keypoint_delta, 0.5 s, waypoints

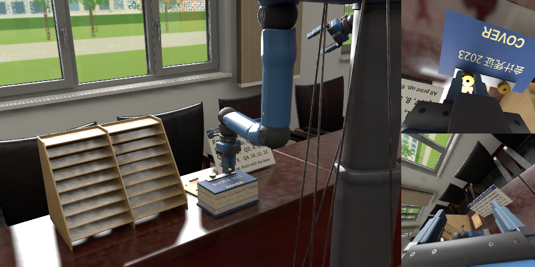R 494 153 1732, -73 51 44, 66 69 29, 94. L 93 624 1498, 0 100 0, -78 0 -63, 25. Base. Camera 1509, -1 30 95, 100 3 0

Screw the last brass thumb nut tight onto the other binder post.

R500499500 L500500501488499490511499509 B500500500
